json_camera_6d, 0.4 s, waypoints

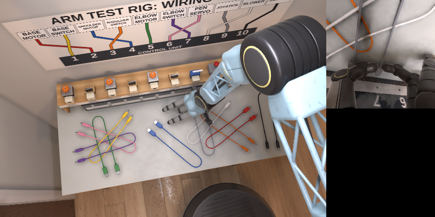R 128 -11 1209, -12 12 98, -92 37 -16, 11, tips 0 -19 157, 30 119 162, 0 15 159, -30 119 162. Base. Camera 1157, 0 -30 -96
{"arm": {"position": [0.128, -0.011, 1.209], "rotation": [0.381, 0.922, -0.068, -0.916, 0.367, -0.162], "gripper": 0.011, "thumb": [0.000, -0.019, 0.157], "index": [0.030, 0.119, 0.162], "middle": [0.000, 0.015, 0.159], "ring": [-0.030, 0.119, 0.162]}, "base": [0.000, 0.000, 0.000]}

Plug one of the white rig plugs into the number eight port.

{"arm": {"position": [0.126, -0.012, 1.189], "rotation": [0.404, 0.912, -0.066, -0.905, 0.388, -0.173], "gripper": 0.000, "thumb": [0.000, -0.005, 0.150], "index": [0.030, 0.108, 0.171], "middle": [0.000, -0.006, 0.147], "ring": [-0.030, 0.106, 0.171]}, "base": [0.000, 0.000, 0.000]}
